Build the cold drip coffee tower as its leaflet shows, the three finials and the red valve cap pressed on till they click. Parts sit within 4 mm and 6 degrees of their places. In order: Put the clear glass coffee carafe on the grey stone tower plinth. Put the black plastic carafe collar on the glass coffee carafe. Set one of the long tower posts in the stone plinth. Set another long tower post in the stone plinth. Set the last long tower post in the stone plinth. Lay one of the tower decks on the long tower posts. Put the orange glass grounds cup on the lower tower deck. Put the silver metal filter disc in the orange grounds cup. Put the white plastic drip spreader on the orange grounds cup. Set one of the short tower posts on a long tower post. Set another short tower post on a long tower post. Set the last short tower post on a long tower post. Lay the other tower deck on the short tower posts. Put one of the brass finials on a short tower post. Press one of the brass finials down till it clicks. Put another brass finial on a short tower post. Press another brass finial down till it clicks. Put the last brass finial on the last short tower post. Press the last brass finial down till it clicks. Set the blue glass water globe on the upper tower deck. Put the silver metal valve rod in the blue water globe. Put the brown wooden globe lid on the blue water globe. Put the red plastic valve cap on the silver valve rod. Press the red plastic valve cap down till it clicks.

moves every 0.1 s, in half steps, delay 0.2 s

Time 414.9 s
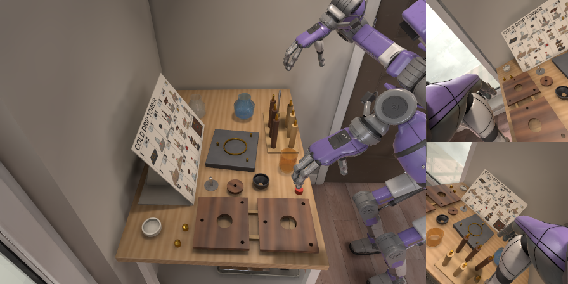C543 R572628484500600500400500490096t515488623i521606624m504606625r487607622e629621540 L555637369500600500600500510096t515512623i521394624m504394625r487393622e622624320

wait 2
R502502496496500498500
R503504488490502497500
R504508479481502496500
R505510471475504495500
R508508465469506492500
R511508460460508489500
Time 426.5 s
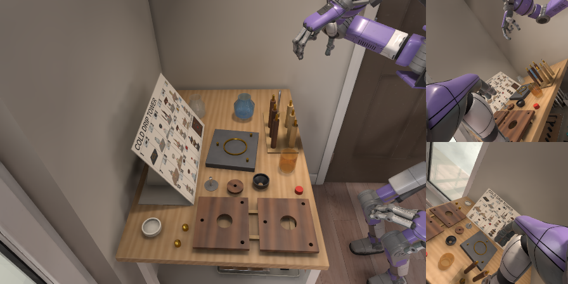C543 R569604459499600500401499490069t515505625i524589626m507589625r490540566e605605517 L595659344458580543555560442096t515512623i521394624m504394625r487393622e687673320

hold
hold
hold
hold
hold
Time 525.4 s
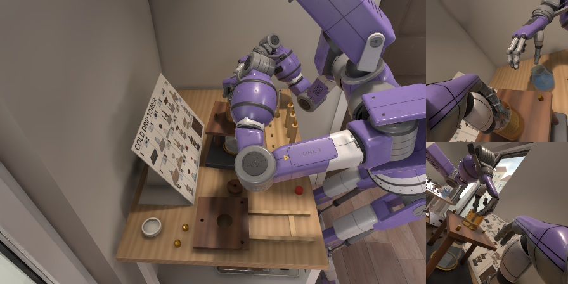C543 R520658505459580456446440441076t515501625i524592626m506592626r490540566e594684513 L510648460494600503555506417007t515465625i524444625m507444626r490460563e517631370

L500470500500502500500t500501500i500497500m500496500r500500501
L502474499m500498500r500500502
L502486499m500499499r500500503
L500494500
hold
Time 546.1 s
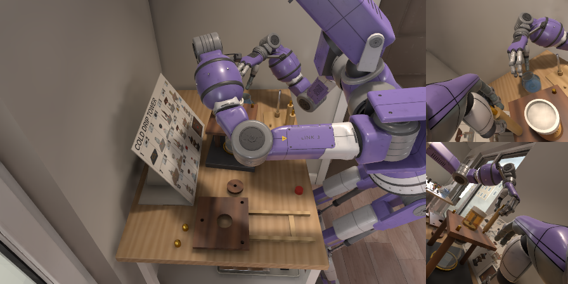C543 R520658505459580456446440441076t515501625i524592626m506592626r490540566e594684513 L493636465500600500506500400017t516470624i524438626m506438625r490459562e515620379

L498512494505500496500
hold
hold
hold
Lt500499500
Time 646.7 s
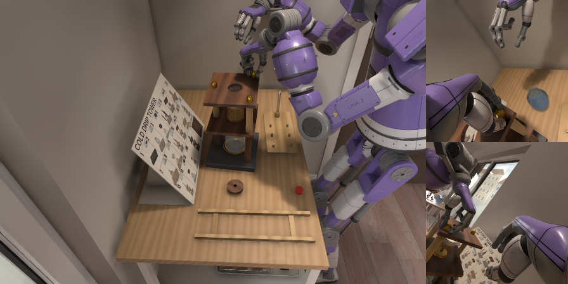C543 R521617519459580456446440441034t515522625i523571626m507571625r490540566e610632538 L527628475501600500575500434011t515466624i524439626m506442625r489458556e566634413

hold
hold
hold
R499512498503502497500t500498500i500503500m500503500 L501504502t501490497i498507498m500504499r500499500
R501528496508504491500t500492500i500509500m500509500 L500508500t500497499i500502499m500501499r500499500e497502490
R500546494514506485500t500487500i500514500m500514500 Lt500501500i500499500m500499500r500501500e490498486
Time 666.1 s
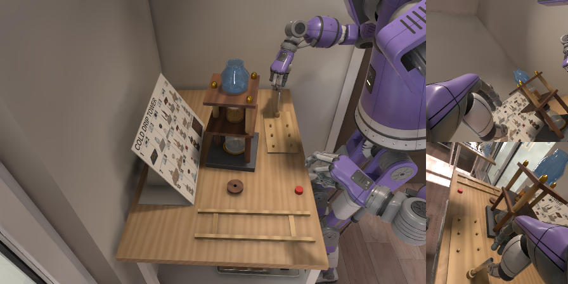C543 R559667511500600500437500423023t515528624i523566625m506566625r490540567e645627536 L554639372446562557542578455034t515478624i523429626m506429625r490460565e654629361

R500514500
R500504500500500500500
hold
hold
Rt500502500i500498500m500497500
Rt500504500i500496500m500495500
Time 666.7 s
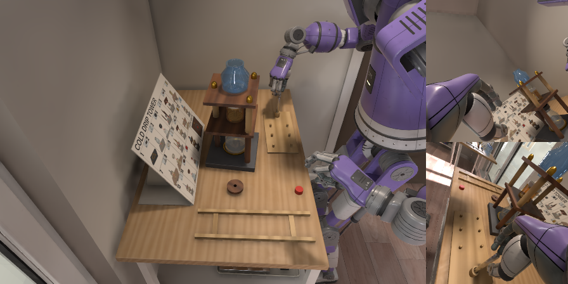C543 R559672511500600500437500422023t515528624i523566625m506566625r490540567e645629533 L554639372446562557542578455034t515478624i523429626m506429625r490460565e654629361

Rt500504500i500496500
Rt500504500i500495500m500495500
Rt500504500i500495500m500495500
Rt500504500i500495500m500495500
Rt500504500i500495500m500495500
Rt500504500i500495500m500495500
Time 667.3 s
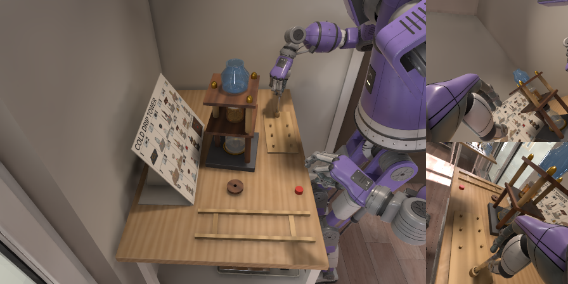C543 R559672511500600500437500422013t515532624i523561625m506560625r490540567e645629533 L554639372446562557542578455034t515478624i523429626m506429625r490460565e654629361

Rt500504500i500495500m500495500
Rt500499500i500494500m500499500
Rt500503499i500499499m500499499r500500499
Rr500500497
R500498500
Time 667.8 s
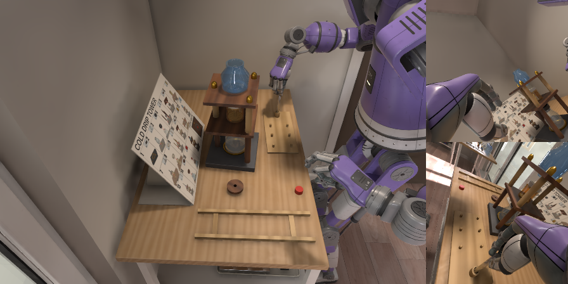C543 R559672511500600500437500422003t515536625i524554626m507554626r490540567e645629533 L554639372446562557542578455034t515478624i523429626m506429625r490460565e654629361

R500482500r500500497
R500462500
R498442499
R493428496
R476418490499504498500
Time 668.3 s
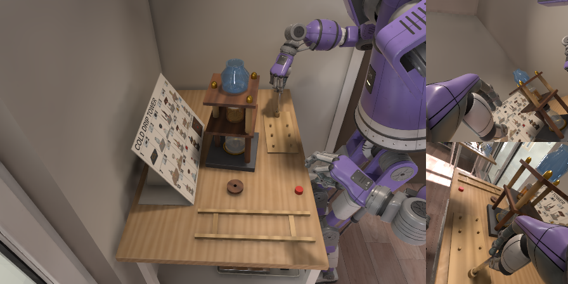C543 R559668511500600500437500422003t515536624i524555625m507554626r490540563e645628535 L554639372446562557542578455034t515478624i523429626m506429625r490460565e654629361

R459414483499508498500e435494534
R447410476500510500500e417492535
R444412473498510501500e407484538
R444414475498510501500e403474537
R444414475500510500500e399468532
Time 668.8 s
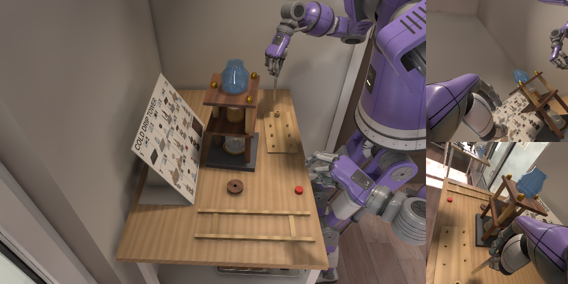C543 R551645508501600500433501426003t515536624i524555625m507554626r490540563e631625544 L554639373446562557542578455034t515478624i523429626m506429625r490460565e654629361

R444414475500510500500
R443416475498510501500
R443414475499510502500
R444410473499510502500e390464489
R443410471498510501500e391460478
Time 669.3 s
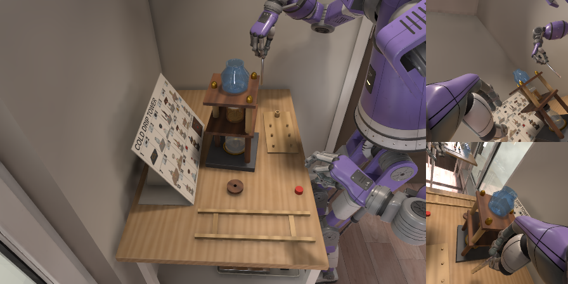C543 R536622500501600500426501432003t515536624i524555625m507554626r490540563e602615552 L554639372446562557542578455034t515478624i523429626m506429625r490460565e654629361

R445412468500510500500e403440483
R450414467501512502500e419426489
R455416461499514502500e430418490
R461418453499516502500e434418482
R468418447499516502500e440416474
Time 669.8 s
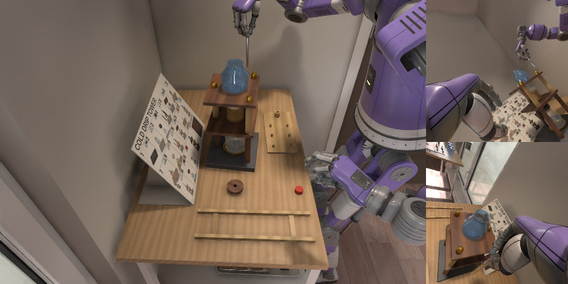C543 R521598492502600500420501440003t515536624i524555625m507554626r490540563e575600548 L554639372446562557542578455034t515478624i523429626m506429625r490460565e654629361

R473420437501518502500e445410468
R480424433501518502500e451410462
R485426429499518502500e458406458
R488436431499520502500e466414456
R491462440499516502500e477438463
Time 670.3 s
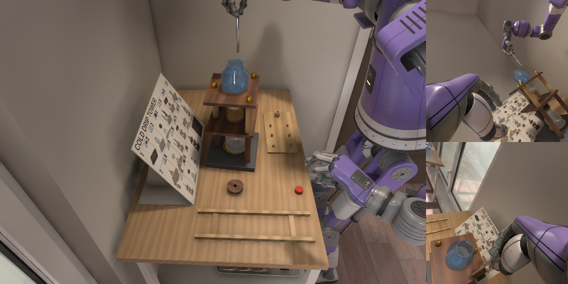C543 R512576477501600500411501454003t515536624i524555625m507554626r490540563e558575540 L554639373446562557542578455034t515478624i523429626m506429625r490460565e654629361

R492490452498512501500e486460473
R493518471498508501500e495490489
R497534484501504502500
R500540494500502500500
R499534498
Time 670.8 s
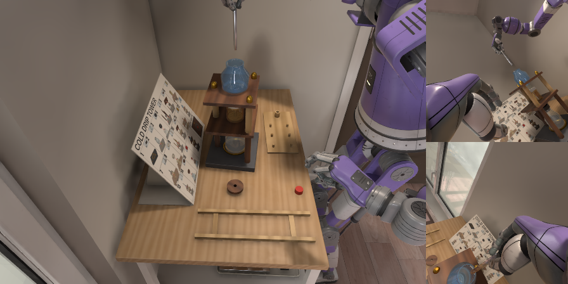C543 R510569462501600500406501467003t515536624i524555625m507554626r490540563e552561531 L554639372446562557542578455034t515478624i523429626m506429625r490460565e654629361

R500520500
hold
hold
R500504500
R501512502
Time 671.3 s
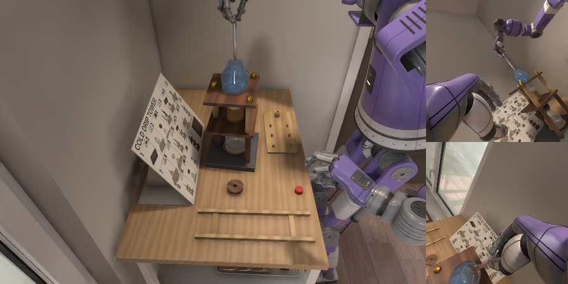C543 R510576461501600500405501468003t515536624i524555625m507554626r490540563e552565532 L554639372446562557542578455034t515478624i523429626m506429625r490460565e654629361

R501526502502500499500
R500538500
R500550500
R500560500
R500566500t501503499m499498499
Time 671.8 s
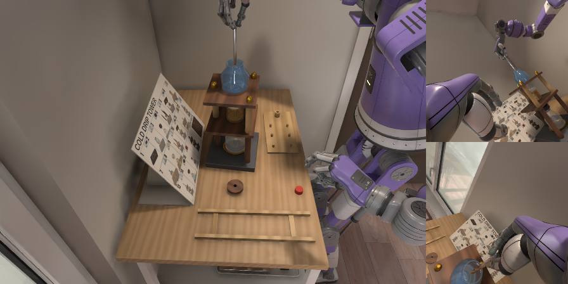C543 R510581461501600501405501467003t515536624i524555625m507554626r490540563e553568533 L554639372446562557542578455034t515478624i523429626m506429625r490460565e654629361

R500564500
R500554500
R500542500
R500530500
R500524500
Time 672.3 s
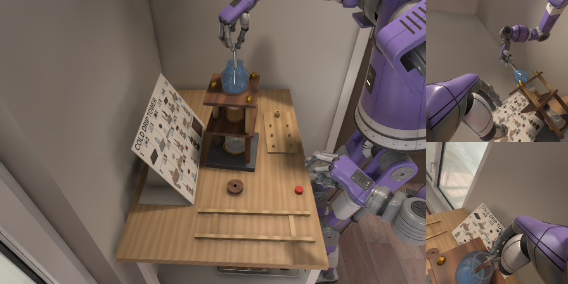C543 R510598461501600501405501467002t516537624i524555625m506554625r490540563e555577536 L554639372446562557542578455034t515478624i523429626m506429625r490460565e654629361

R500522500
R500520500
R500512500
hold
hold
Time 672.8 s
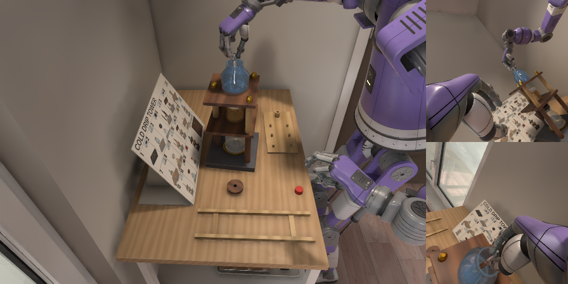C543 R510605461501600501405501468002t516537624i524555625m506554625r490540563e556581537 L554639372446562557542578455034t515478624i523429626m506429625r490460565e654629361

hold
Re495524491
Re494554479
Re492568467
Re493566462
Re493570454
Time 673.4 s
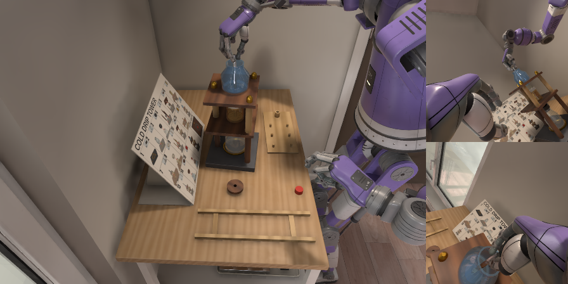C543 R510605461501600500405501467002t516537624i524555625m506553625r490540563e556587535 L554639372446562557542578455034t515478624i523429626m506429625r490460565e654629361

Re495566447
Rt499502500i499498500e496562445
Re497556442
hold
hold
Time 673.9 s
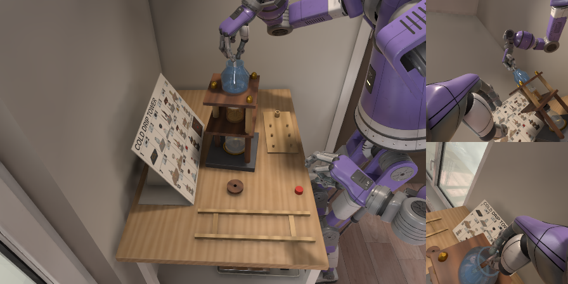C543 R510605461501600500405501467002t516537624i524555625m506553625r490540563e554606522 L554639372446562557542578455034t515478624i523429626m506429625r490460565e654629361

hold
Rt500502499 L493506511497498497500t500504500i500496500m501496500
R500498500t500501500i500499500m500499500e500492506 L483516522493494492500t500509500i500491500m501490500
R500496500t500499500i500501500m500501500e499488511 L472526531490492486500t500514500i500486500m500485500
R498494501t500498500i500502500m500502500e498484513 L461534539486490481500t501516500i500485500m500485500
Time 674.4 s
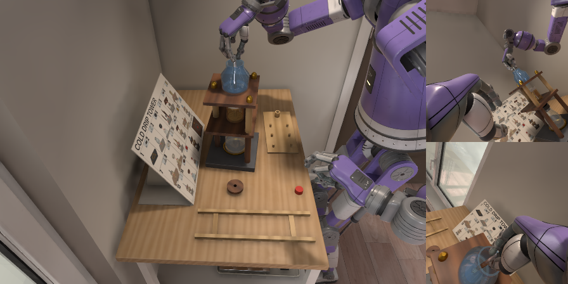C543 R510605461501600501405501468002t515537625i524555626m506553625r490540563e554609518 L553640373446563556543578454035t515478624i523428626m506428625r490460565e654629361

R500484500t500497500i500503500m500503500e491474513 L449544546485488477500
R500470500t500497500i500503500m500503500e488470508 L442550551482488474500m500495500
R502460506499500502500t500493500i500508500m500508500r500500501 L439554554479488473500t500502500
R505462515497498505500t500493500i500509500m500510500r500500502 L439552556480486475500
R514490540493494511500r500500503 L439552556481486477500e427546513
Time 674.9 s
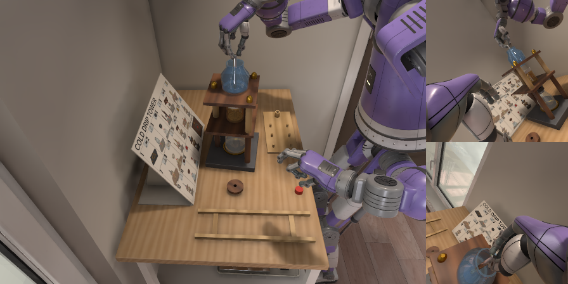C543 R510602462501600501405501468008t515534625i524558626m506556625r490540563e552603521 L542651384456579542561561450071t515496625i523410626m506410625r490460565e649630355

R523522562489492518500 L439552554480486475500e418562547
R530544579487490525500 L439552556482486474500e413562564
R532554586483488528500 L437552554482486474500
R534552578485490525500 L443548548481486477500
R534544565488492522500m501500500 L450540542484488480500
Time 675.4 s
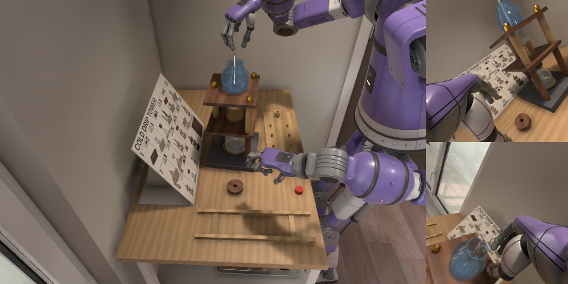C543 R514602474487599493408485463024t515527625i524567626m506566625r490540566e566610535 L526667398473594523579535450072t515497625i523410626m506410625r490460565e628642360

R536546558489490520500e653526538 L454540541485490479500
R539544553489490520500e645542503 L459536537486492481500e432508531
R541542548489492520500e631562463 L464532532487492485500e439500518
R554548549487492520500e639562442 L468534526490492488500e448498515
R567554551486492523500e653544432 L475534522493494490500e457496504
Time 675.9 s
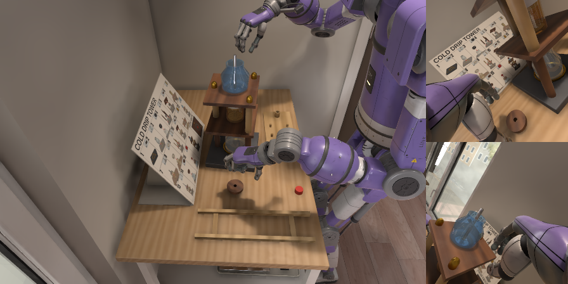C543 R523614491467592478419461457024t515527625i524567626m507566625r490540566e608621548 L513679410492599506589510456072t515497625i523410626m506410625r490460565e607649375

R577556550488492522500e646526423 L487532512e474496497
R587556547488490522500e633516408 L493530504498500499500
R587552541486490523500e602512403 L498520501
R587552539485490521500e575512402
R581548532487490520500e548510417
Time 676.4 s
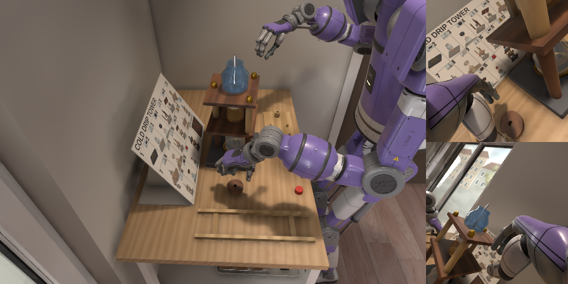C543 R541627504450579465433439457024t515527625i524567626m507566625r490540566e647632528 L507688414500600500591500459072t515497625i523410626m506410625r490460565e597648376

R568540526489490518500
R554534519491492513500
R535522513494494508500
R521514506495496504500
R506506500
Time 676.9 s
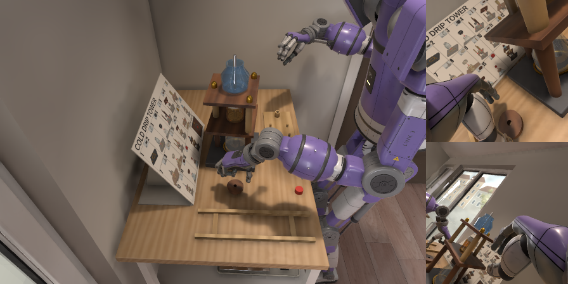C543 R561638513439565454449424460025t515527625i524567626m507566625r490540566e661633508 L507689414500600500591500459072t515497625i523410626m506410625r490460565e597649377

hold
R499500498500498500500
hold
hold
L500512500
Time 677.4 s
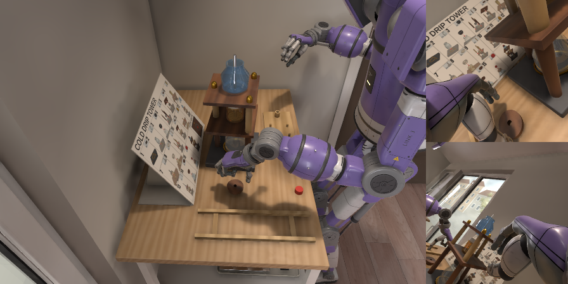C543 R563639514439562451452422461025t515527625i524567626m507566625r490540566e661634507 L507689414500600500591500459072t515497625i523410626m506410625r490460565e597648377

L500530500
L500544500
L498548501
L500542500
L500532500e496498495
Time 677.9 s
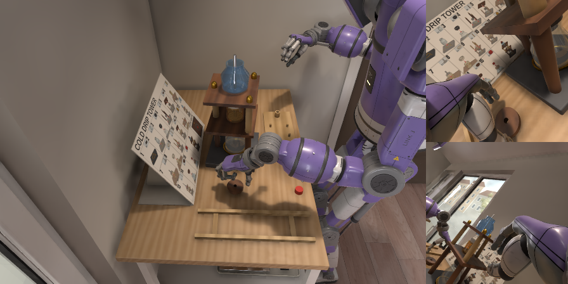C543 R563639514439562451452422461025t515527625i524567626m507566625r490540566e661634507 L507695414500600500591500459072t515497625i523410626m506410625r490460565e598649377

L500520500e495498491
hold
hold
hold
L500500500499500498500i500499500m500501500
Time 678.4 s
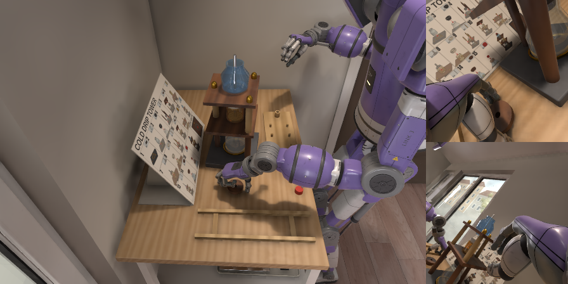C543 R563639514439562451452422461025t515527625i524567626m507566625r490540566e661634507 L507702414500600500591500459072t515497625i523410626m506410625r490460565e597649376

Lt500496500i500503500m500505500
L500500500
Lt500496500m500505500
Lt500496500i500503500m500505500
Li500503500m500505500
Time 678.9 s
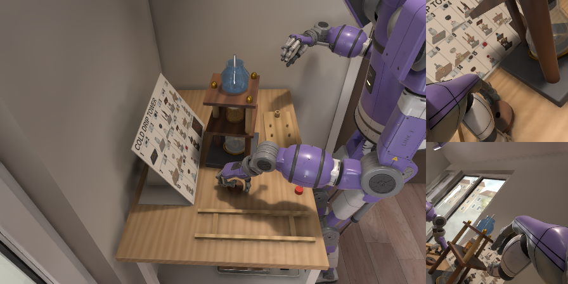C543 R563639514439562451452422461025t515527625i524567626m507566625r490540566e661634507 L507702414500600500591499459067t515494625i523412626m506414625r490460565e597648376

Lt500496500i500503500m500505500
Lt500496500i500503500m500505500
Lt500496500i500503500m500505500
Lt500496500i500504500m500505500
Lt500501500i500504500m500501500
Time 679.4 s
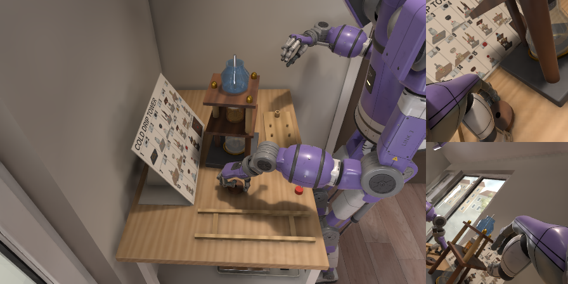C543 R563639514439562451452422461025t515527625i524567626m507566625r490540566e661634507 L507702414500600500591499459056t515489625i523416626m506421625r490460565e597648376

Li500504500
Li500505500m500499500
Li500505500
Lt500497500i500501500m500502500
Lt500492499i500501499m500504499r500499498
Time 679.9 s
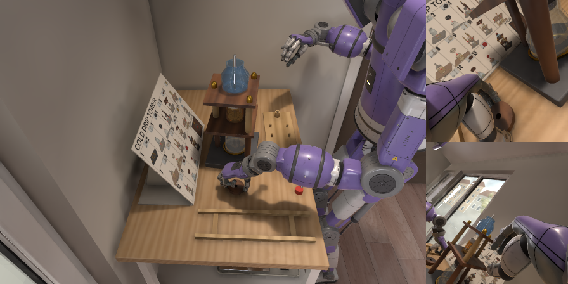C543 R563639514439562451452422461025t515527625i524567626m507566625r490540566e661634507 L507702414500600500591499459053t515490625i523421626m506423626r490460565e597648376

Lr500500497
L500488500i500504499m500504499
L500470500501500502500r500500497
L500448500
L500430500r500499498
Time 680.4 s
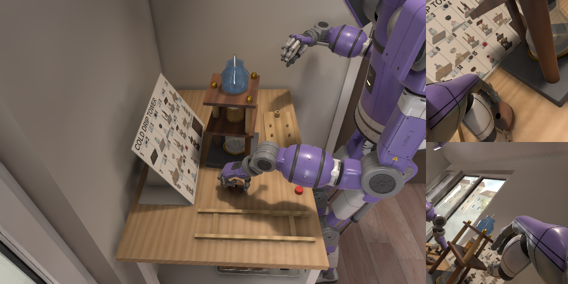C543 R563639514439562451452422461025t515527625i524567626m507566625r490540566e661634507 L507701414500600500591499459051t515488624i524421625m506424625r490460563e597648376

L498412501
L500400500t501493500r500499498
L503396503
L506394505
L511398509
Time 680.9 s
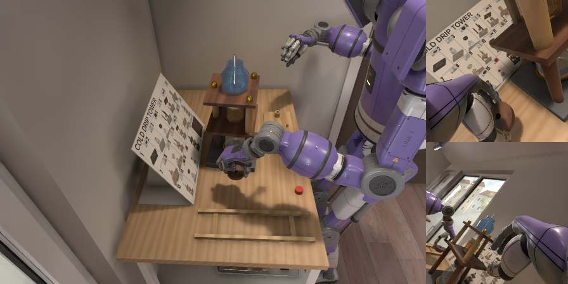C543 R563639514439562451452422461025t515527625i524567626m507566625r490540566e661634507 L507683414499600500591501459051t515489624i524422625m506424625r490459560e595648374

L514398512
L520398517
L525398522
L528398523499502498500
L528400523e428468509
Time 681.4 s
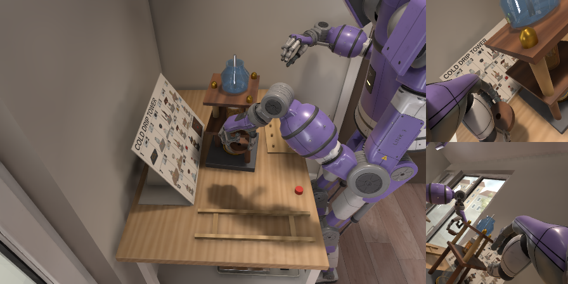C543 R563639514439562451452422461025t515527625i524567626m507566625r490540566e661634507 L510652417499600500591501459050t516489624i524422625m506424625r490458559e585645375

L528400525e414454492
L528396525502502499500e395418448
L526398526501502498500e383378416
L526402524e390358426
L519408530e409362462
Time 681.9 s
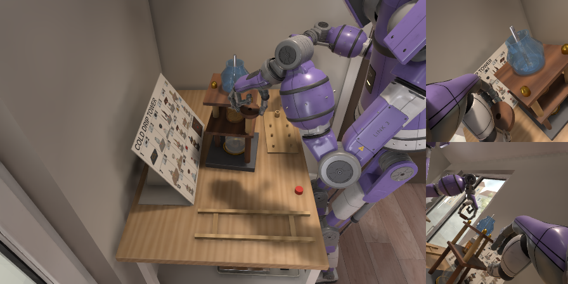C543 R563639514439562451452422461025t515527625i524567626m507566625r490540566e661634507 L518624424498600500591501458050t516489624i524422625m506424625r490458559e564634373

L511410538e427374494
R501500502 L501412546501502498500e439380514
L491418553e451384523
L482426560e460388528
L474428566e472390533
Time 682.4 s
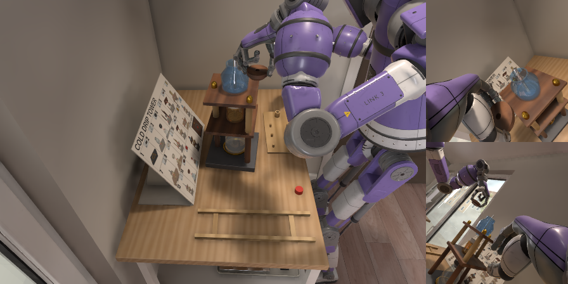C543 R563639514439562451452422461025t515527625i524567626m507566625r490540566e661634507 L522599433500600499590500457050t516489624i524422625m506424625r490458559e540598364

L469438570502502499500e483396534
L463442572e492398536
L466466562e497426532
L470488553e497460532
L477518540
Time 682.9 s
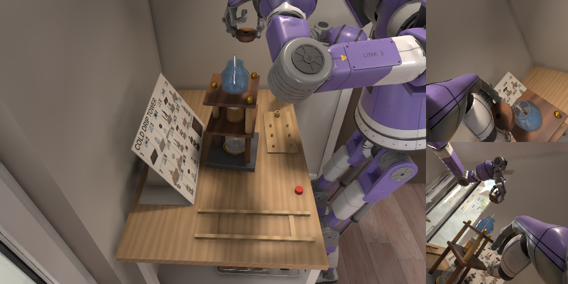C543 R563639514439562451452422461025t515527625i524567626m507566625r490540566e661634507 L515580451501600499590499457050t516489624i524422625m506424625r490458559e533568374

L484542530
L492558515
L497566505
L498556501
L500544500
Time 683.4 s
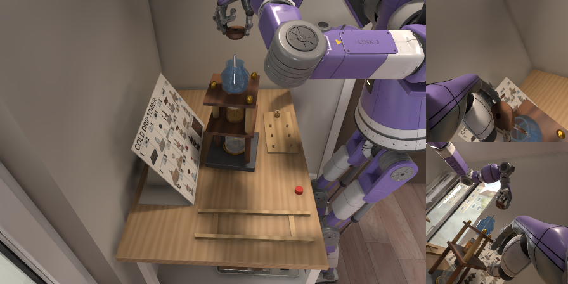C543 R563639514439562451452422461025t515527625i524567626m507566625r490540566e661634507 L510587461501600499590499456050t516489624i524422625m506424625r490458559e532567380

L501524502
L500510500500502500500
L500502500
hold
hold
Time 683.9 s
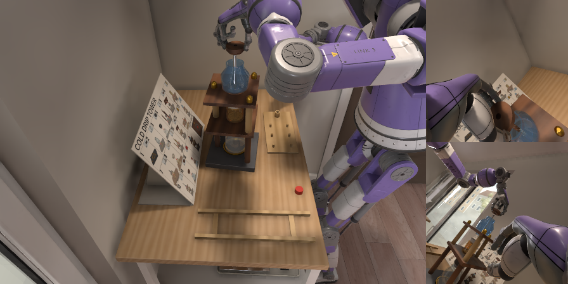C543 R563639514439562451452422461025t515527625i524567626m507566625r490540566e661634507 L510596461500600500590500456050t516489624i524422625m506424625r490458559e532573379

L498504501498500501500
L496512501494500502500
L497516503
L499518502
L500520500
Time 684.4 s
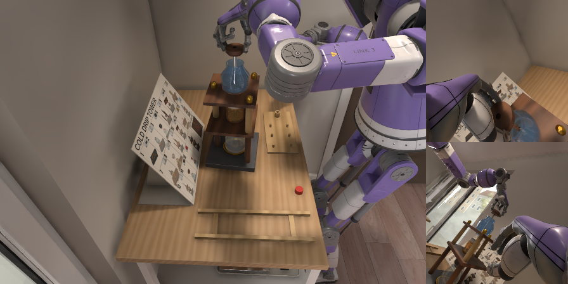C543 R563639514439562451452422461025t515527625i524567626m507566625r490540566e661634507 L509598461500600498590499456050t516489624i524422625m506424625r490458559e532573379

L501522498
L501526498
L500526500
L500524500
L500522500
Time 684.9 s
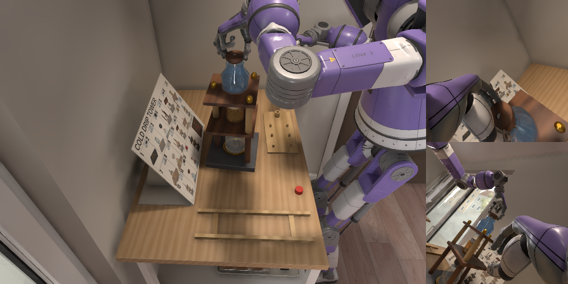C543 R563639514439562451452422461025t515527625i524567626m507566625r490540566e661634507 L509604461500600498590499456050t516489624i524422625m506424625r490458559e532577379

L500514500
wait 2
Lt500496500i499502500m500502500
L500500500t500499500i500501500m500501500
L500498500t500501500i500499500m500499500
L500494500t500501500i500498500m500498500
L500482500t500502500i500498500m500498500e498482501
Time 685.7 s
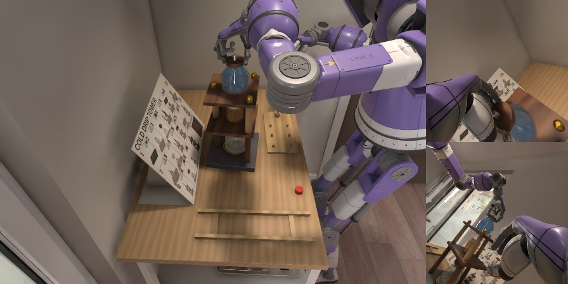C543 R563639514439562451452422461025t515527625i524567626m507566625r490540566e661634507 L509608461500600498590499456052t516489624i524422625m506424625r490458559e532579378

L500464500t500503500i500497500m500497500
L501444498t500506500i500493500m500491500r500501502
L503434495t500507500i500490500m500488500r500501504
L505438488500502500500t500504500r500501505
L508456477500506500500r500500504
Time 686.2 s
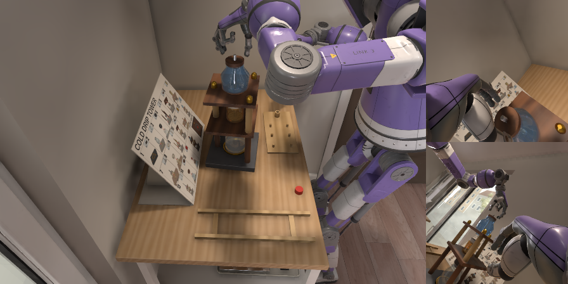C543 R563639514439562451452422461025t515527625i524567626m507566625r490540566e661634507 L509598461499600498590499456063t515494624i524416625m506417626r490459560e532574379

L511484461500510500500r500500503
L516514447500510500500
L520542435500514500500
L523558429500516500500
L522568427499516498500e543544408
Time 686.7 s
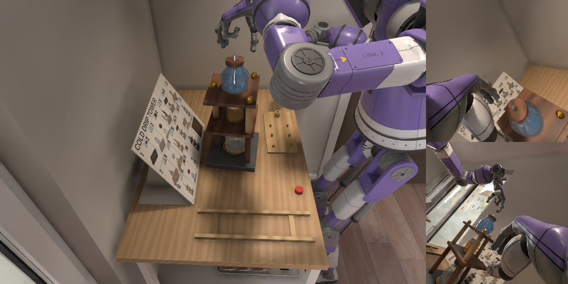C543 R563639514439562451452422461025t515527625i524567626m507566625r490540566e661634507 L512593451499600498586500449072t515497624i524410625m506410625r490460565e534572371

L523572424499516498500r500500501e553540405
L525574424499516498500
L528576427501518498500
L529570435502518499500
L534574440500518500500
